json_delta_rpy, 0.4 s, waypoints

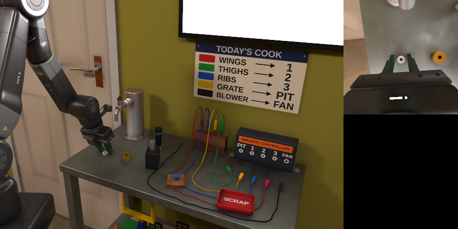R 415 -233 15, 35 -16 -92, -42 -91 0, 34. Camera -612 -515 596, 92 3 -38, 4 -100 1

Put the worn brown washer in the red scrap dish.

{"arm": {"position": {"x": 7.2, "y": -5.3, "z": 145.1}, "rotation": {"roll": 0.2, "pitch": -1.1, "yaw": -0.5}}}
